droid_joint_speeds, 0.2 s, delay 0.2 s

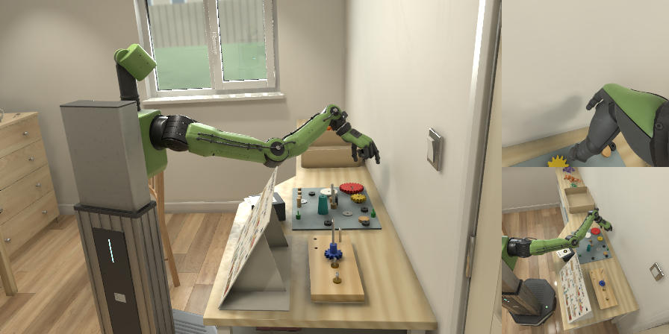R joints 47 57 55 -90 76, 460 -747 200, 21 -17 -96, -37 -93 9, 54, tips 15 0 124, 15 94 126, 6 44 74, -10 40 66. Torso joints 623. Base. Camera -1146 -967 737, 87 38 -32, 38 -92 -6

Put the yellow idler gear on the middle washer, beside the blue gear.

[-0.14, -0.19, -0.26, 0.20, 0.17, 0.44, 0.000, 0.000, 0.000, 0.000, 0.000, 0.000, 0.000, 0.000, 0.000, 0.000, 0.000, 0.000, 0.000, 0.000, 0.000, 0.00]
